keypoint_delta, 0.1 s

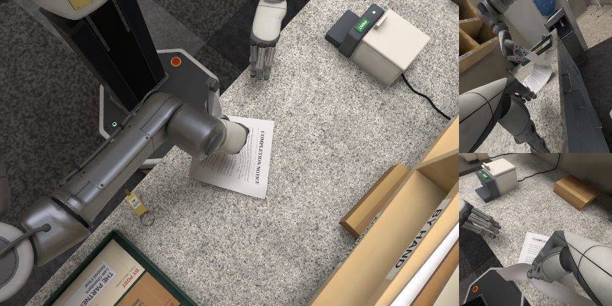R -30 824 264, -34 81 47, 84 49 -23, 0, tips 17 42 136, 18 56 136, 7 47 74, -11 45 66. L 76 887 466, 6 98 -18, 23 16 96, 104, tips 9 11 133, 25 -108 136, 6 -113 135, -11 -113 131. Camera 953, -1 97 23, 100 1 0

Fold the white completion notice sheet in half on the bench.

R471493504526514497537511495t501509497i501494498m500500500r500500500 L501517503502498505505503504t500500500i500495499r500500500
